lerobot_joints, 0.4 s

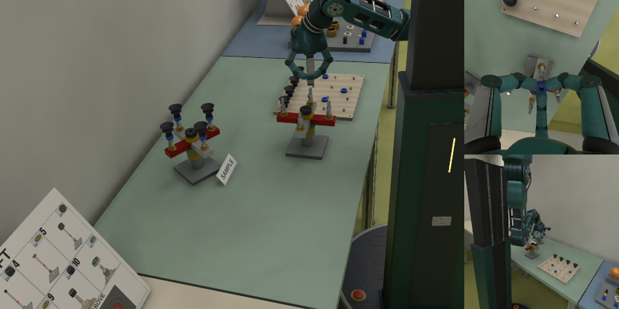R joints -104 -2 123 -25 -89 -145, 49 323 179, 0 0 -100, -46 -89 0, 16, tips 0 -17 136, 14 8 135, -14 8 135. Torso joints 813. Base. Camera -1213 316 877, 79 15 -59, 10 -99 -12
{"j1.pos": -103.9, "j2.pos": -1.7, "j3.pos": 122.5, "j4.pos": -25.3, "j5.pos": -88.6, "j6.pos": -145.2, "grip.pos": 11, "thumb_x.pos": 0.0, "thumb_y.pos": -16.9, "thumb_z.pos": 135.7, "index_x.pos": 13.6, "index_y.pos": 7.9, "index_z.pos": 135.5, "middle_x.pos": -13.6, "middle_y.pos": 7.9, "middle_z.pos": 135.4, "t1.pos": 813.2, "forward.pos": 0.0, "left.pos": 0.0, "turn_left.pos": 0.0}

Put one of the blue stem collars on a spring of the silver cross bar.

{"j1.pos": -103.7, "j2.pos": -3.2, "j3.pos": 118.5, "j4.pos": -25.3, "j5.pos": -83.7, "j6.pos": -143.0, "grip.pos": 1, "thumb_x.pos": 0.0, "thumb_y.pos": -14.9, "thumb_z.pos": 134.6, "index_x.pos": 9.8, "index_y.pos": 5.8, "index_z.pos": 133.2, "middle_x.pos": -9.8, "middle_y.pos": 5.8, "middle_z.pos": 133.1, "t1.pos": 813.2, "forward.pos": 0.0, "left.pos": 0.0, "turn_left.pos": 0.0}
